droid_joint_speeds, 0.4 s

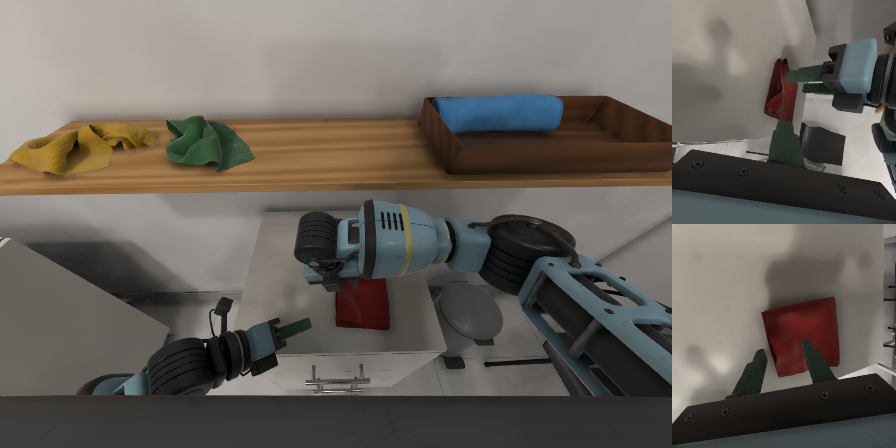R joints 96 9 -91 96 -115 101 86, 434 -13 819, 9 -22 -97, 1 -97 22, 49. L joints 18 41 -36 141 30 -46 70, 333 66 844, 47 -73 -50, 0 -57 82, 0. Torso joints 419. Base. Head 0 49. Camera 186 1 1323, 66 0 -75, 0 -100 0

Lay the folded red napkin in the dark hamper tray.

[-0.12, 0.81, 0.26, 0.69, 0.01, -0.45, -0.16, 0.64, 0.00, 0.01, 0.00, 0.00, 0.01, 0.01, 0.00, 1.00, 0.000, 0.000, 0.000, 0.000, 0.00, 0.00]
